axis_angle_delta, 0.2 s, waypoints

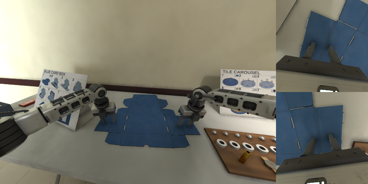R 555 -260 19, 18 9 -98, 8 -99 -8, 45. L 584 165 19, 19 -7 -98, 7 -99 8, 44. Base. Camera 132 -1 409, 91 -1 -42, -1 -100 0

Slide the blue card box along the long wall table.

right position: -2.3 1.0 -0.5; rotation: 0.32 0.94 -0.11 0.7; gripper: 4.5
left position: -2.5 0.6 -0.6; rotation: -0.27 0.95 0.17 0.7; gripper: 4.5
base: 0.0 0.0 0.0
